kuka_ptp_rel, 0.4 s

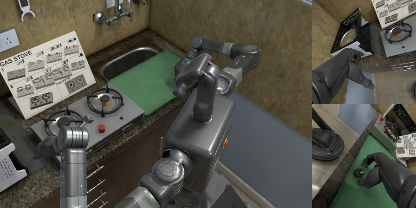R joints 96 105 -109 90 128 -74 -96, 257 -531 869, 0 0 -100, 34 94 0, 46, tips 15 16 125, 24 77 125, 6 78 125, -10 40 66, -21 39 60. L joints 89 75 -54 127 80 -93 48, 393 308 1112, 0 0 -100, -100 0 0, 96, tips 15 12 123, 21 -106 124, 4 -106 125, -13 -107 122, -28 -104 102. Torso joints 281. Base. Camera -129 724 2039, 27 -63 -72, -89 -45 6

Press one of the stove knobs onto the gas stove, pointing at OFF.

R: PTP_REL {A1 -0.09, A2 -1.16, A3 -3.35, A4 -1.22, A5 1.22, A6 2.61, A7 -2.39}
R: GRIP(46.9)
